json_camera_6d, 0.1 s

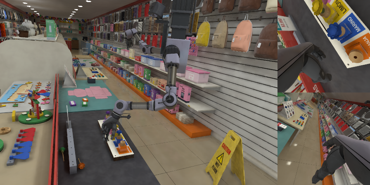R -132 -554 2297, 1 89 46, 0 -46 89, 96, tips 15 -12 123, 26 105 124, 5 106 125, -16 106 122, -40 102 103. L -190 291 1165, -10 86 -50, 67 -32 -68, 56, tips 15 -11 125, 24 -82 126, 5 -82 125, -11 -40 66, -27 -38 59. Base. Camera 745, 8 -96 -28
{"right": {"position": [-0.132, -0.554, 2.297], "rotation": [-1.000, 0.012, 0.004, -0.002, -0.460, 0.888], "gripper": 0.096, "thumb": [0.015, -0.012, 0.123], "index": [0.026, 0.105, 0.124], "middle": [0.005, 0.106, 0.125], "ring": [-0.016, 0.106, 0.122], "little": [-0.040, 0.102, 0.103]}, "left": {"position": [-0.190, 0.291, 1.165], "rotation": [0.740, 0.396, 0.543, 0.666, -0.316, -0.676], "gripper": 0.056, "thumb": [0.015, -0.011, 0.125], "index": [0.024, -0.082, 0.126], "middle": [0.005, -0.082, 0.125], "ring": [-0.011, -0.040, 0.066], "little": [-0.027, -0.038, 0.059]}, "base": [0.000, 0.000, 0.000]}

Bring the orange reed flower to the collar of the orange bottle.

{"right": {"position": [-0.132, -0.554, 2.297], "rotation": [-1.000, 0.013, 0.003, -0.003, -0.461, 0.887], "gripper": 0.096, "thumb": [0.015, -0.012, 0.123], "index": [0.026, 0.105, 0.124], "middle": [0.005, 0.106, 0.125], "ring": [-0.016, 0.106, 0.122], "little": [-0.040, 0.102, 0.103]}, "left": {"position": [-0.217, 0.290, 1.194], "rotation": [0.858, 0.334, 0.391, 0.442, -0.092, -0.892], "gripper": 0.057, "thumb": [0.015, -0.010, 0.124], "index": [0.024, -0.082, 0.126], "middle": [0.005, -0.083, 0.126], "ring": [-0.011, -0.039, 0.066], "little": [-0.027, -0.037, 0.060]}, "base": [0.000, 0.000, 0.000]}
